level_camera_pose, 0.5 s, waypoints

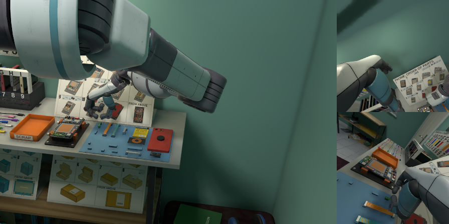R -232 668 1335, 0 100 0, -98 0 21, 0, tips 24 45 133, 27 72 136, 8 54 92. L -342 198 1368, 0 100 0, -2 0 -100, 119, tips 22 14 152, 30 -130 154, 6 -130 154. Camera 707, 3 42 91, 100 -7 0
R442667584500600500402500521000t500500500i500500500m500500500 L414549592500600500498500400119t500500500i500500500m500500500

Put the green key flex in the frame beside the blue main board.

R443669585500600500402500521000m500500499
